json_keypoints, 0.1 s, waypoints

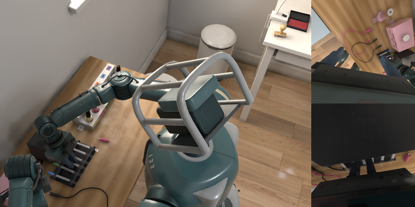R 456 -19 24, -35 1 -94, -2 -100 0, 17. L 388 228 244, -1 -1 -100, 71 -70 0, 110. Base. Camera -20 518 1234, 19 -60 -78, -94 -35 5
{"right": {"points": [497.8, -19.9, 137.0, 456.6, -0.8, 24.4, 455.9, -37.8, 24.4]}, "left": {"points": [389.3, 228.3, 363.9, 434.8, 182.1, 243.8, 342.0, 273.1, 244.0]}, "base": [0.0, 0.0, 0.000]}

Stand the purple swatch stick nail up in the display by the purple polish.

{"right": {"points": [497.0, -19.4, 134.5, 456.6, -0.4, 21.5, 456.0, -37.4, 21.6]}, "left": {"points": [389.3, 228.1, 364.2, 434.9, 182.0, 244.1, 342.1, 273.0, 244.2]}, "base": [-0.4, 0.1, 0.000]}
